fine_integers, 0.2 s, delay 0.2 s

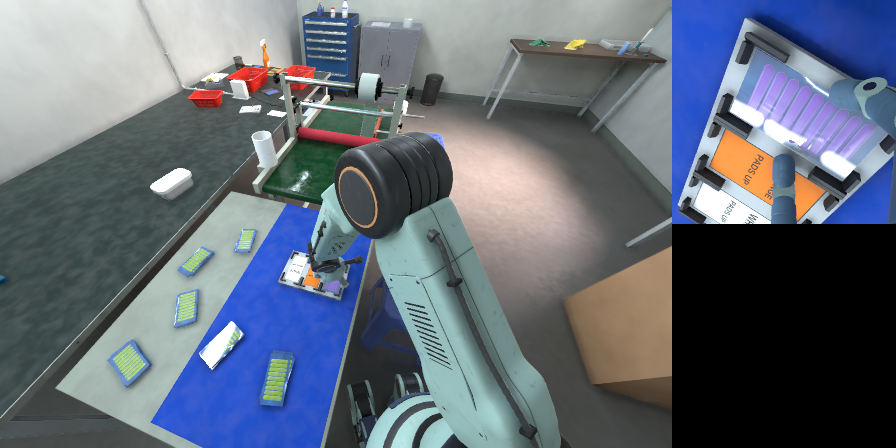R 428 154 8, 28 -15 -95, -84 43 -32, 114, tips 0 -112 126, 36 21 146, -36 21 146. Base. Head -7 50. Camera 51 200 734, 64 -8 -77, -13 -99 0
42775,15380,809,-15363,25234,-4156,11397,0,-11204,12603,3575,2100,14643,-3595,2062,14645,0,0,0,-1305,8735

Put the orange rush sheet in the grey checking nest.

43073,15338,3009,-15363,25234,-4156,11422,0,-11197,12609,3552,2101,14646,-3590,2046,14652,8,5,1,-1300,8734
